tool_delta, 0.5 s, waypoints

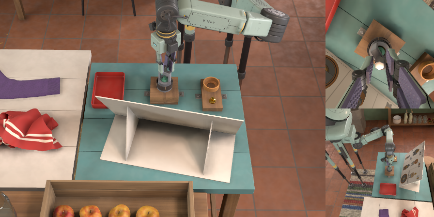R 24 1083 1087, 0 100 0, 83 0 56, 22. Camera 1225, 1 77 64, 100 -1 0

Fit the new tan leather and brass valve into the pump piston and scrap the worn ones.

R500500500500500613500
